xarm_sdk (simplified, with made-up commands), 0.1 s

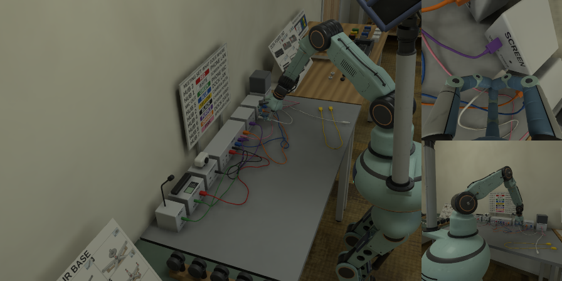R 569 -265 858, 47 2 -88, 40 -89 20, 1, tips 0 -7 133, 6 4 129, -7 7 134. Base. Camera -65 1486 1977, 40 -73 -55, -90 -42 -9
arm.set_servo_cartesian([569.0, -265.2, 858.4, 167.4, -25.2, 29.6])
arm.set_gripper_position(3)
arm.move_thumb(0.0, -7.3, 133.5)
arm.move_index(6.0, 4.1, 129.4)
arm.move_middle(-7.0, 7.5, 134.3)
base.move(0.0, 0.0, 0.0)

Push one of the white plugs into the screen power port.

arm.set_servo_cartesian([573.0, -264.9, 846.4, 168.1, -25.6, 28.0])
arm.set_gripper_position(0)
arm.move_thumb(0.0, 1.7, 127.5)
arm.move_index(1.0, 1.1, 126.4)
arm.move_middle(3.9, -2.5, 124.3)
